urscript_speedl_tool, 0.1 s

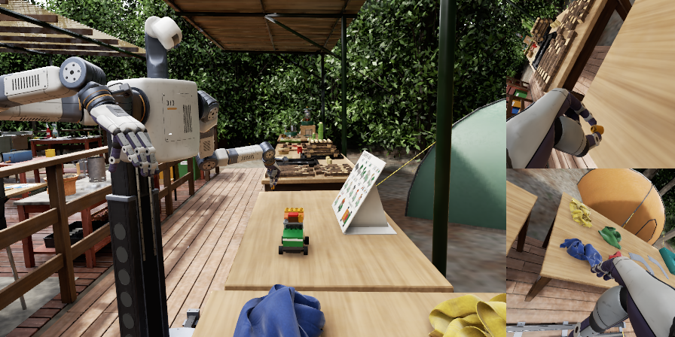R -259 112 803, 0 100 0, 88 0 -47, 96, tips 15 -12 123, 21 106 124, 4 106 125, -13 107 122, -28 104 102. L 92 398 2025, -17 98 10, -50 0 -86, 4, tips 15 -32 124, 17 -58 126, 7 -44 66, -10 -41 58, -21 -41 53. Base. Camera 468, -1 15 99, 100 4 0

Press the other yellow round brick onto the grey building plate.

speedl(in_tool([0.000, 0.000, 0.000, 0.00, 0.00, 0.00]), a=5) # right
rq_move(0) # right
set_thumb([0.000, 0.000, 0.000]) # right
set_index([0.000, 0.000, 0.000]) # right
set_middle([0.000, 0.000, 0.000]) # right
set_ring([0.000, 0.000, 0.000]) # right
set_little([0.000, 0.000, 0.000]) # right
speedl(in_tool([-0.005, 0.003, -0.032, 0.00, 0.00, 0.00]), a=5) # left
rq_move(255) # left
set_thumb([0.000, 0.000, 0.000]) # left
set_index([0.000, 0.000, 0.000]) # left
set_middle([0.000, -0.005, -0.010]) # left
set_ring([-0.005, -0.009, -0.010]) # left
set_little([0.000, 0.000, 0.000]) # left
set_base([0.000, 0.000, 0.00])
